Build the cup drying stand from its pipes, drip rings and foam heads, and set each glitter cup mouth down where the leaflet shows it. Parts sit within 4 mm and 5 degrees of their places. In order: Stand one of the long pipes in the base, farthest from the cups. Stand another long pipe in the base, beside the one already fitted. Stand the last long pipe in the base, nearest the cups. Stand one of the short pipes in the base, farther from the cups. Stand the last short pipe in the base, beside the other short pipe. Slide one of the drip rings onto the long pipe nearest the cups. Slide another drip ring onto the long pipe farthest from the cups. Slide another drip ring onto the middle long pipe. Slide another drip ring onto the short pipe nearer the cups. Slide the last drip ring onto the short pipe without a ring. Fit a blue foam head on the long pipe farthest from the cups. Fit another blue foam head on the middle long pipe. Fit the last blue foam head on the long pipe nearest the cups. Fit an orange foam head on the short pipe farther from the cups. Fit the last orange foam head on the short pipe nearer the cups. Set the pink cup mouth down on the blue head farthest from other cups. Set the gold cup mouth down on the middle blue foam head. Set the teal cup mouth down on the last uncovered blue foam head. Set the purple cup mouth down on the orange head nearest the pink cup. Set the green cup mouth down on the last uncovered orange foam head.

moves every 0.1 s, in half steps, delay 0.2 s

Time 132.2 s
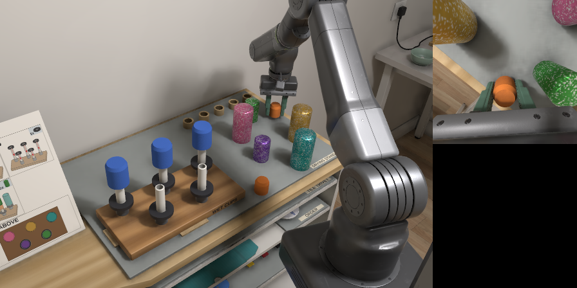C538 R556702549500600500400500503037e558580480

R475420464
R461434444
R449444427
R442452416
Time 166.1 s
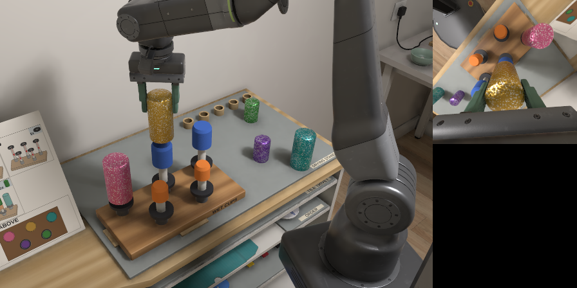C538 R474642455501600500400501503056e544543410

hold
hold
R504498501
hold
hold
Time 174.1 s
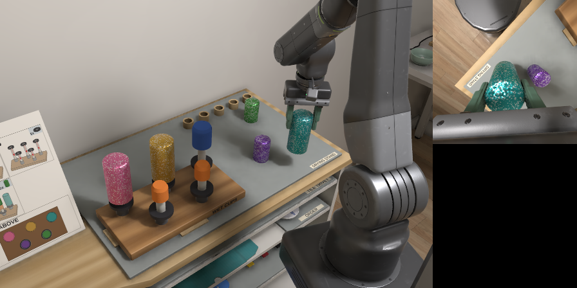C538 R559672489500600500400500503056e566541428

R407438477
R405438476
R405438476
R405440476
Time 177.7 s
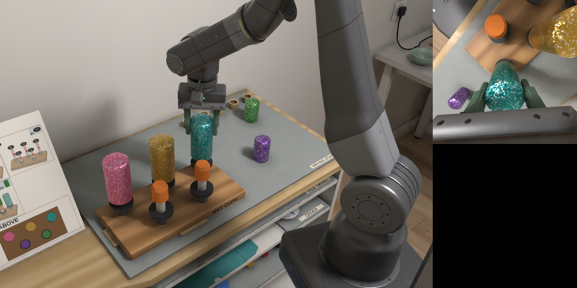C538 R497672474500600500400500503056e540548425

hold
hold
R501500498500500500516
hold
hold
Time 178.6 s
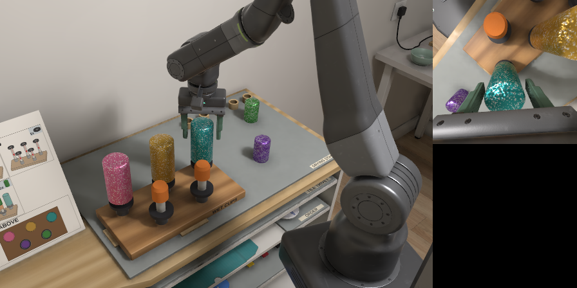C538 R497673474500600500400500503072e539548425

R507438501
R516432506
R534444518
R557468532500500500488
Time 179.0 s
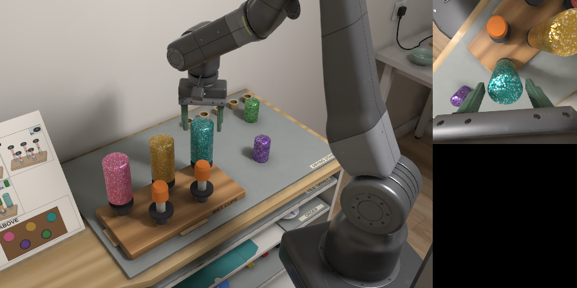C538 R498663474500600500400500503072e546544421

R578490541
R588508547
R587532546
R579556542
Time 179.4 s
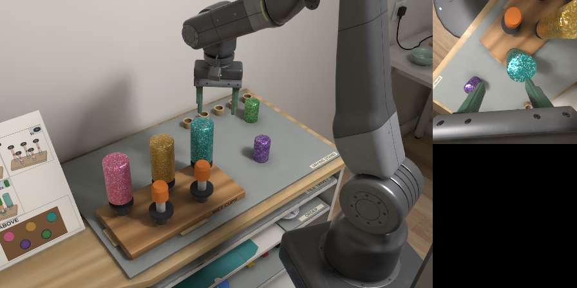C538 R511658481500600500400500503060e553542422

R570572537
R567578535
R564578532
R559572529
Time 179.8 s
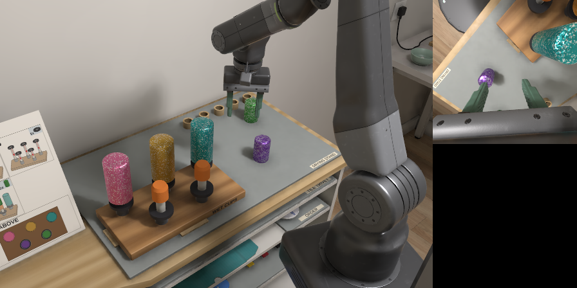C538 R527670491500600500400500503060e553546433

R548558524
R536542517
R519522508
hold
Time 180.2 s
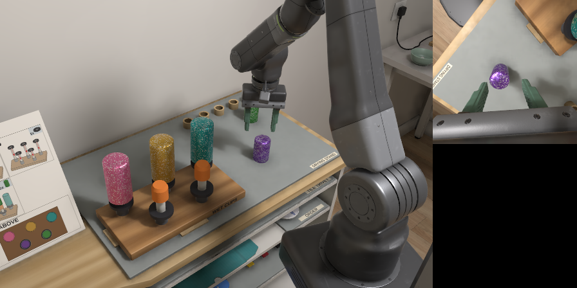C538 R539685497500600500400500503060e552552445

hold
R501498498
R501502498
R501518498
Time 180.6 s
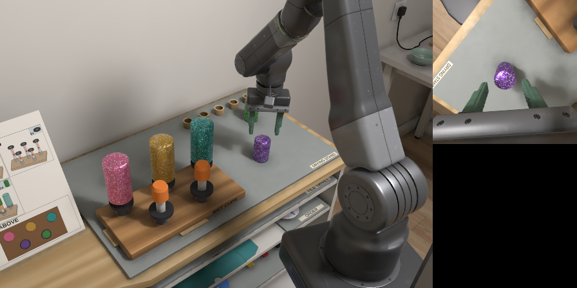C538 R540687497500600500400500503060e552552445

R500536500
R500554500
R501562498
R501552498
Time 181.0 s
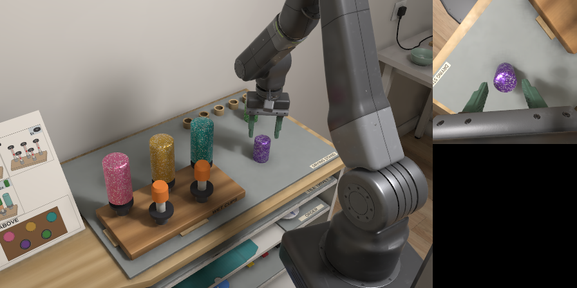C538 R540692498500600500400500503060e549556451

R501536498
R501518498
hold
hold
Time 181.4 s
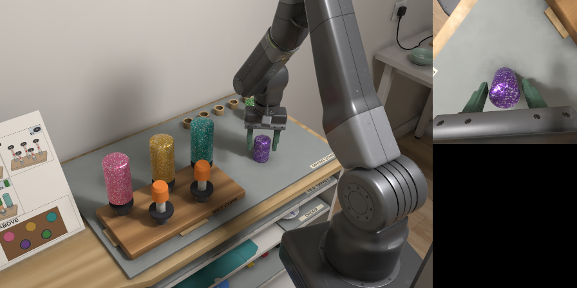C538 R540702498500600500400500503060e545561456

R501498498500500500483
hold
hold
hold
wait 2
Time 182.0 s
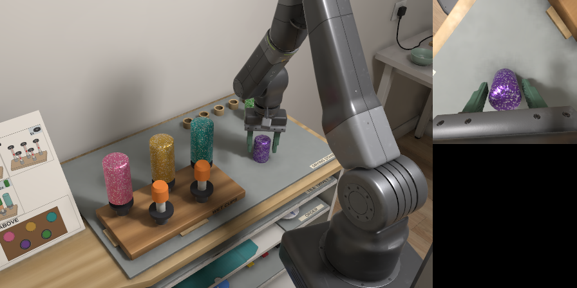C538 R540703498500600500400500503047e545561456

R500494497
R500478497
R500456497
R495430491
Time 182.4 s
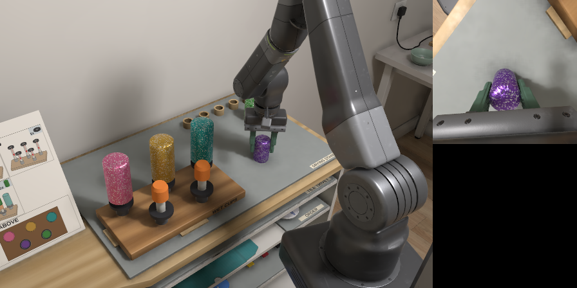C538 R540702498500600500400500503045e546560455

R484414482
R468410466
R457416454
R452418448
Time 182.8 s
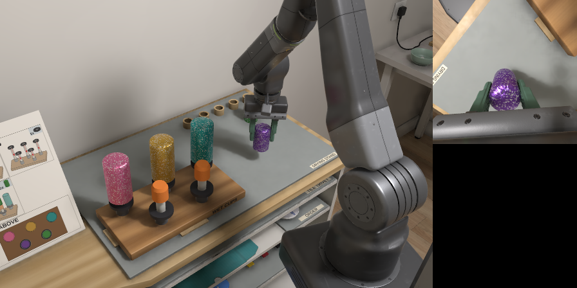C538 R538687495500600500400500503045e551550442

R451420446
R449420445
R449422445
R449422445
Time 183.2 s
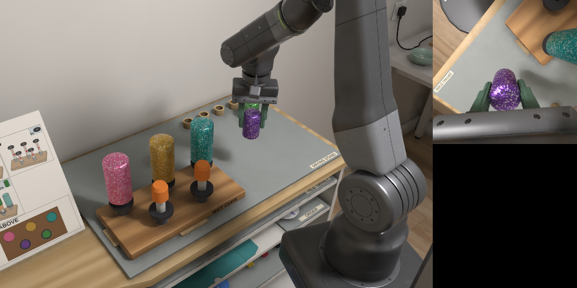C538 R527669484501600500400500503045e555542425

R448426444
R440444437
R432466431
R426488426
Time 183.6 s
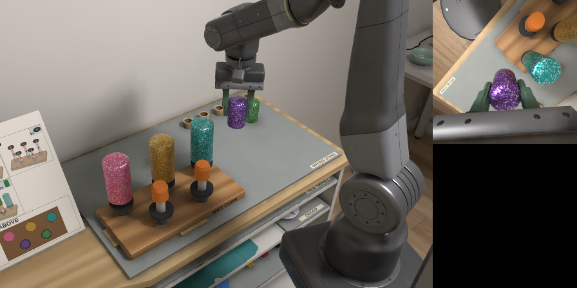C538 R516653472501600501400501503045e560539412

R426504423
R426516423
R428526424
R428532427
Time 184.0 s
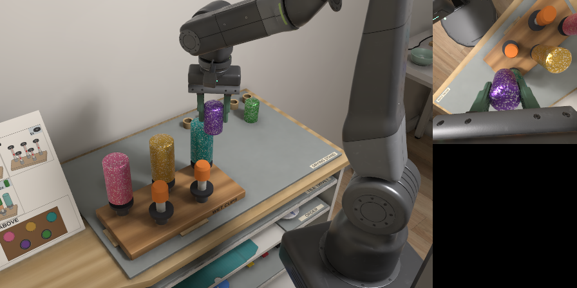C538 R500651456501600501400501503045e556539408

R429532426
R431532430
R439530436
R451524449
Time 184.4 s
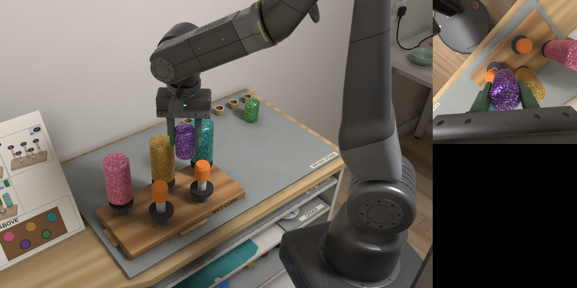C538 R485658440501600500400501503045e546541405

R465518463
R484510482
R497502495
hold
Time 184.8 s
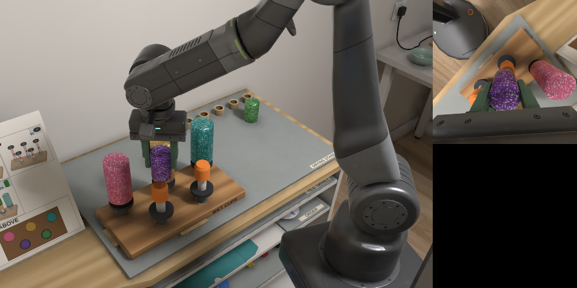C538 R475662431501600500400501503045e540544403

hold
hold
hold
R502500501
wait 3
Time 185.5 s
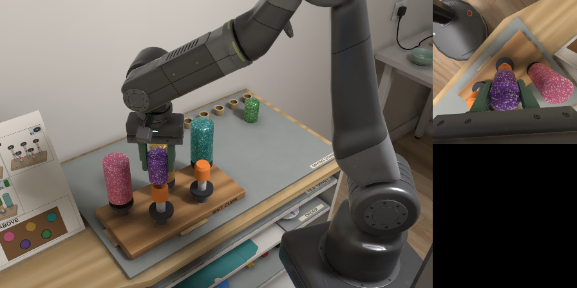C538 R475663431500600500400500503045e539544403

R503512500
R503524500
R503526500
R503522500
R503530500
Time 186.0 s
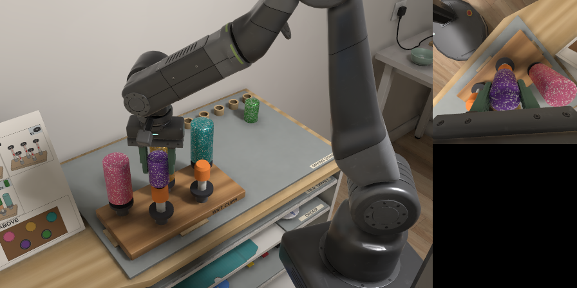C538 R475666430501600500400501503045e537545403

R503542500
R502552501
R502554501
R502544501
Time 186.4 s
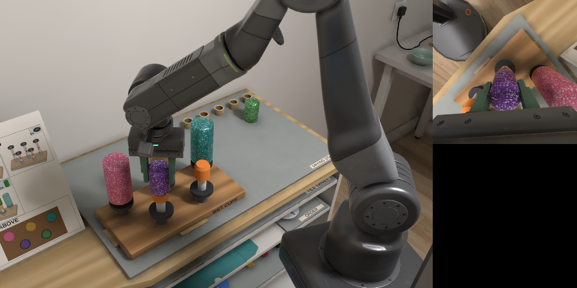C538 R475674430501600500400501503045e531548404

R503528500
R503512500
hold
hold
